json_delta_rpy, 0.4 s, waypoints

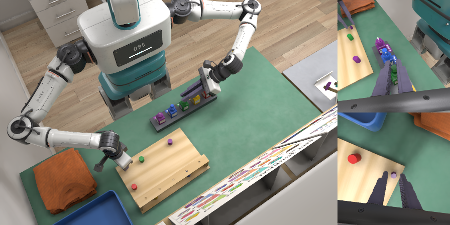R 408 -264 39, -1 0 -100, -95 -31 1, 29. L 305 109 124, -24 -70 -67, -95 32 0, 14. Base. Camera 836 -251 1178, -42 22 -88, 51 86 -3

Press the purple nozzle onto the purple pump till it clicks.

{"right": {"position": {"x": 0.4, "y": -0.1, "z": -16.9}, "rotation": {"roll": 0.0, "pitch": -0.1, "yaw": 0.0}}, "left": {"position": {"x": -0.2, "y": -0.1, "z": -11.5}, "rotation": {"roll": 0.1, "pitch": 0.0, "yaw": 0.0}, "grip": 0.00}, "base": {"forward": -0.2, "left": 0.0, "turn_left": 0.0}}
